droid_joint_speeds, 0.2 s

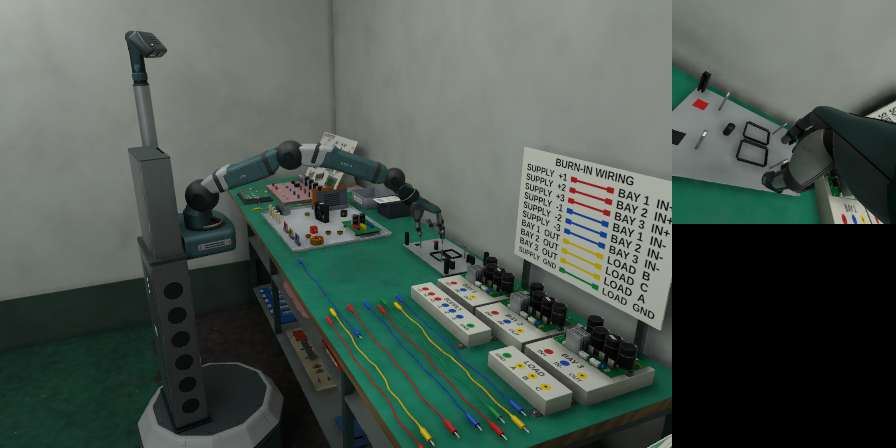R joints 31 60 50 28 0, 745 -389 912, 6 -4 -100, 86 -51 7, 33, tips 15 15 125, 15 82 126, 6 44 74. Torso joints 581. Base. Camera -325 -1685 1527, 45 83 -33, 88 -48 -3

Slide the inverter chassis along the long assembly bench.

[0.00, 0.00, 0.00, 0.00, 0.00, 0.79, 0.000, 0.024, 0.000, 0.000, -0.038, 0.001, 0.000, 0.000, 0.000, 0.000, 0.000, 0.000, 0.00]
